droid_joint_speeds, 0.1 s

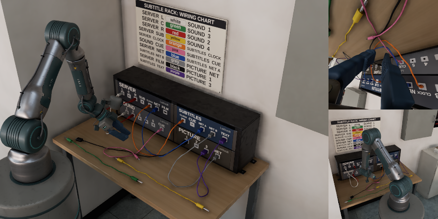R joints -5 42 128 75 -40 -3, 520 -116 110, 34 -60 -73, 92 37 13, 21. Torso joints 232. Base. Camera -738 -980 1170, 76 40 -52, 46 -89 -1

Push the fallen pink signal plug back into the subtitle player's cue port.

[0.04, 0.12, -0.29, 0.81, -0.17, -0.23, 0.77, 0.000, 0.000, 0.000, 0.00]
